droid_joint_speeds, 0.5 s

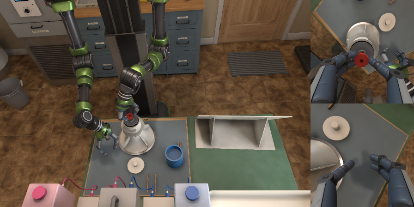R joints -6 7 79 38 -83 47, 563 -96 890, 46 11 -88, 54 -82 18, 36, tips 0 -27 145, 12 26 147, -12 26 147. L joints -23 1 116 13 -81 161, 466 34 1050, -2 2 -100, 72 -70 -3, 24, tips 0 21 144, 12 -20 146, -12 -21 146. Torso joints 788. Base. Camera 1101 234 1983, -60 -6 -80, 2 100 -9

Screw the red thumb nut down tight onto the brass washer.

[0.00, 0.00, 0.00, 0.00, 0.00, 0.00, 0.71, 0.000, 0.000, 0.000, 0.000, 0.000, 0.000, 0.000, 0.000, 0.000, -0.02, 0.00, 0.00, -0.01, 0.01, 0.01, 0.93, 0.000, 0.000, 0.000, 0.000, 0.000, 0.000, 0.000, 0.000, 0.000, 0.000, 0.000, 0.000, 0.000]
